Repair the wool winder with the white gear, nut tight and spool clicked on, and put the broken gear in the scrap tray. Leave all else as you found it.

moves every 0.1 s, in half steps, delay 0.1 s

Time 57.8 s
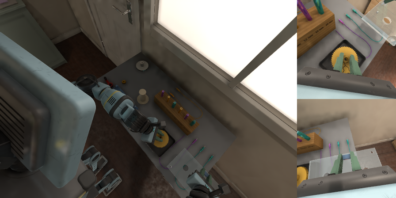C564 R566666243551574543565500424023e515628144 L519679284557580482471500404019e426646339

L496544502
L498532500
L498524500
L500518500
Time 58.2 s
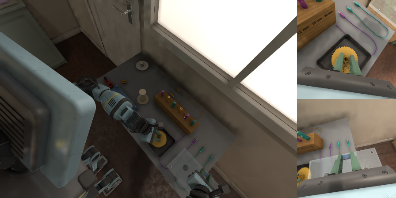C564 R566666243551574543565500424023e515628144 L518688284556581482471499404019e425650339

L500510500
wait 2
L500504500
L500502500500500502525
L500500500
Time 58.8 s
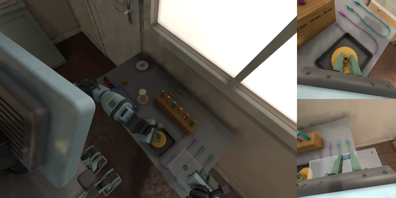C564 R565666243551574543565500424023e515628144 L518689284557580482471500404019e425651339

hold
hold
L500498500
L494488502
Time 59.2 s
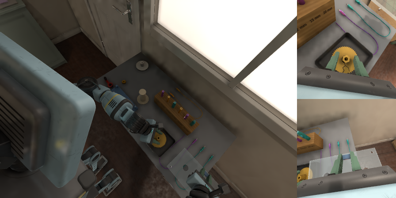C564 R566666243551574543565500424023e515628144 L518689284556581482471500404044e425650339

L487474509500498500500
L478454530500490502500
L473440550500482506500
L473438574503474508500
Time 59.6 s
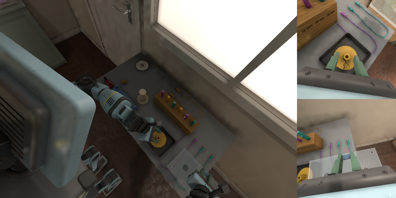C564 R566666243551574543565500424023e515628144 L515682288556581485475499403044e423646343

L476446594503466508500
L477458606503462508500
L479468610504462506500e466466536
L481474613504462504500
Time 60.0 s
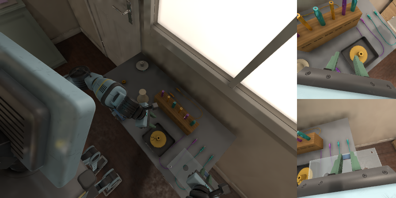C564 R566666243551574543565500424023e515628144 L509671308553585500500500400044e416638351

L481482613504460504500
L482488615504460502500
L482492615506462500500
L482496617506464498500
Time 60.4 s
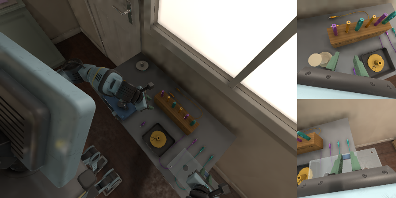C564 R566666243551574543565500424023e515628144 L505667333550585517529503404044e409635357

L484500617506464496500
L484504617506464494500
L484506615507466491500
L484508615507468491500
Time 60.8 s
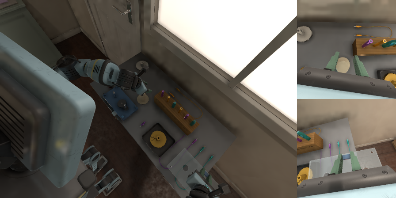C564 R566666243551574543565500424023e515628144 L501667358546582534553505415044e402636361

L486512615505470492500
L484516615505470490500
L483520611507472489500
L483522611507474489500e484506507
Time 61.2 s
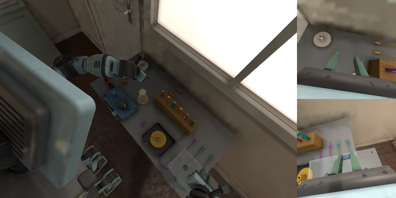C564 R566666243551574543565500424023e515628144 L497670383542577547571504430044e398638363

L483524611505478490500
L485526603505480490500
L486528591505484492500
L490522565504490494500
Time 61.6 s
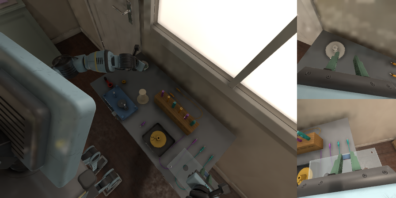C564 R565666243551574543565500424023e515628144 L493675406539573557582501442044e396641364

L493514539502494496500
L497506518
hold
hold
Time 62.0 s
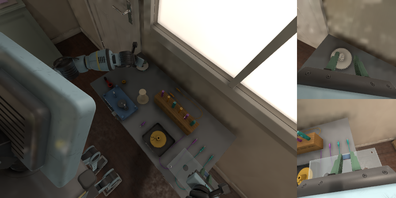C564 R566666243551574543565500424023e515628144 L492678413539571559584500446044e396642363

hold
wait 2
L492508507
L487520513500498500500
L491536517
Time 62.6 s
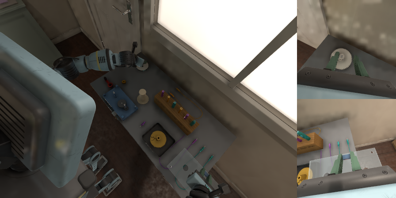C564 R566666243551574543565500424023e515628144 L491679414538571559584500446044e395643364

L501546518
L507544516
L505532510
L502514504
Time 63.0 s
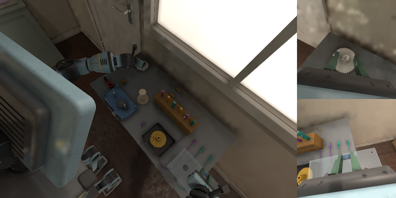C564 R566666243551574543565500424023e515628144 L491688418538571559584500446044e397646362

hold
L500500500
L500500500500500500460
L500500500500500500460
L500500500500500500460
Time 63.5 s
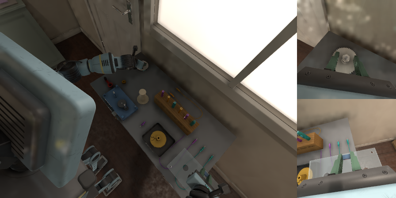C564 R566666243551574543565500424023e515628144 L492689418538571559584500446036e397646362

L500500500500500500471
hold
hold
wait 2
L500488500
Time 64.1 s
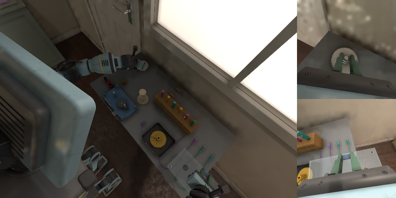C564 R566666243551574543565500424023e515628144 L492689418538571559584500446019e397646362

L498474496
L487456479500504500500
L471446456500508500500
L456442437500510500500
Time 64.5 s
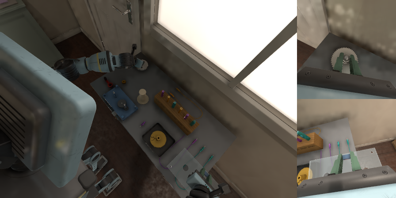C564 R566666243551574543565500424023e515628144 L489681413540571559583500444019e392644365

L449446421498510500500e430476527
L446456413498510500500
L444464410498512502500
L442470408500512502500
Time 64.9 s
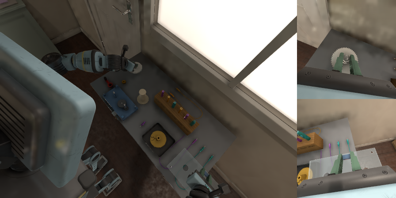C564 R566666243551574543565500424023e515628144 L478671395544571555578500437019e377640370

L440474408500510500500
L440480408498510500500
L440486406498510500500e454488505
L440492406500510500500
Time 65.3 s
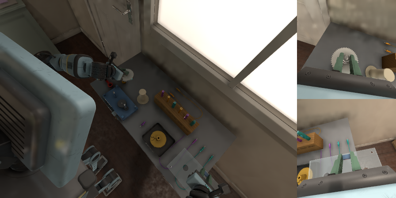C564 R566666243551574543565500424023e515628144 L465667375548571551573500431019e366639371

L442496408500508500500
L444502412498508500500
L449508421498506500500
L462510442500504500500
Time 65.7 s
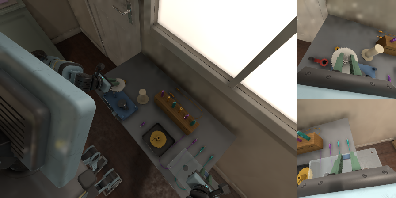C564 R566666243551574543565500424023e515628144 L454667357551571549569500427019e361639371

L476508464
L489504483e500496500
hold
hold
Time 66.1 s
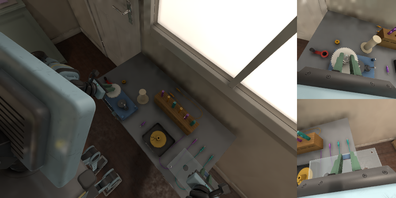C564 R566666243551574543565500424023e515628144 L450668352552570548568500427019e361639371

hold
L500508498
L500516496498500502500
L500526496
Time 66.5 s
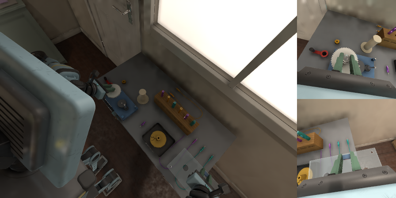C564 R566666243551574543565500424023e515628144 L450669352551571548568500427019e361640371

L500532500
L498542500
L498548500
L500542498
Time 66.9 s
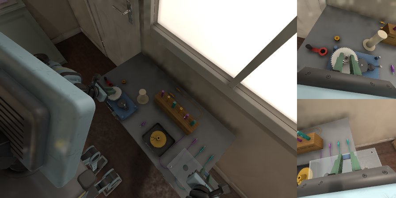C564 R566666243551574543565500424023e515628144 L450678352551571548568500427019e360645370

L500530498
L500520500
L500516500
hold
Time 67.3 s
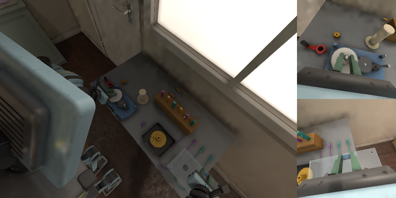C564 R566666243551574543565500424023e515628144 L450683352551571548568500427019e359648369

hold
hold
L500504500
L500502500500500500525
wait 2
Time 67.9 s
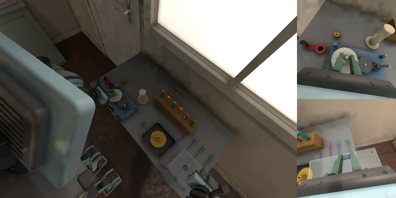C564 R566666243551574543565500424023e515628144 L450683352551571548568500427035e359648369

hold
R498500502 L500496500e504490502
R491500511 L496488496
R479500521 L490478497
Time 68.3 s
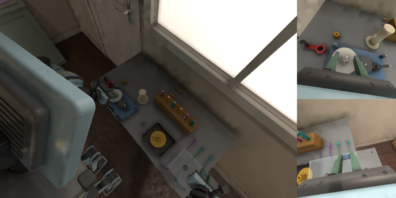C564 R565666243551574543565500424023e516628145 L450683352551571548568500427044e360647370

R461498541 L483460513498500502500
R444498560 L472446534496498504500
R433498575 L453448553494496506500
R429498579e551500577 L436460564492494507500
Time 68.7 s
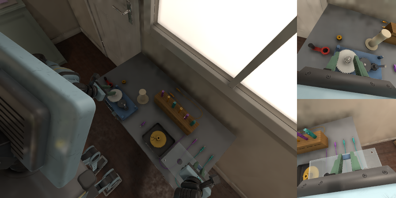C564 R556666253551574543565500424023e523629154 L446674356550573547569500428044e351640370

R425498581e552492587 L422468565492494507500
R425496581e549494597 L418476564494496506500
R425496579 L425480573494496506500
R427494581498500502500 L437480582494494504500
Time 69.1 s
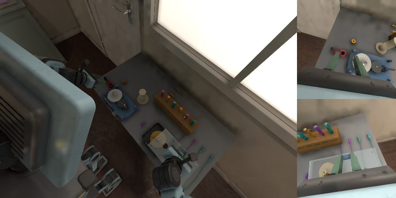C564 R540665270551574543565500424023e533628175 L429667370544577545572500430044e329634364

R427496581 L447482580496494504500
R427496581e518492625 L453484571496496504500
R427496581e508490626 L463486553
R425496581e498494626 L476490532
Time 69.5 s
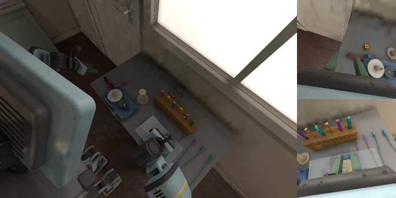C564 R524664288551575543565500424023e537627202 L418663386540580544574500433044e319631359

R425498581e486496627 L491496515
R427494581500498498500 L498496504
R427496581
R425498581500500500500
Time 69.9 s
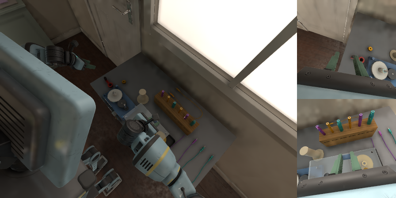C564 R508664305551575543565499424023e532627229 L416662388540580544574500433044e318630359

R425498581e451494607 L500500500
R427500581e444492600
R427502581e438496594
R425506581
